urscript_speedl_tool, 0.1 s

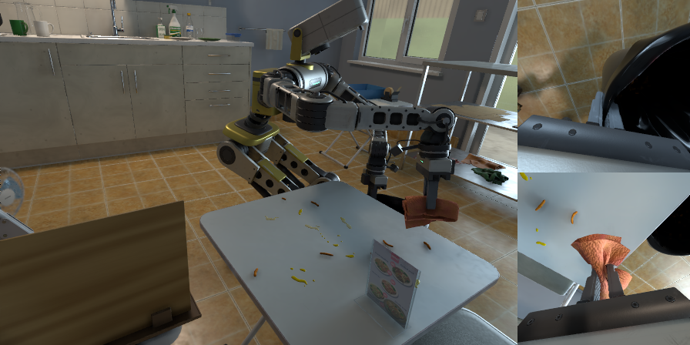R 450 380 689, 8 98 -19, 22 17 96, 14. L 454 583 1041, 1 99 -12, 8 -12 -99, 6. Base. Camera 1012, 2 41 91, 100 -4 0

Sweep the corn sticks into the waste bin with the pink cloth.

speedl(in_tool([-0.045, -0.266, 0.025, 0.15, -0.30, -0.55]), a=5) # right
rq_move(238) # right
speedl(in_tool([0.000, 0.000, 0.000, 0.00, 0.00, 0.00]), a=5) # left
rq_move(254) # left
set_base([0.000, 0.000, 0.00])
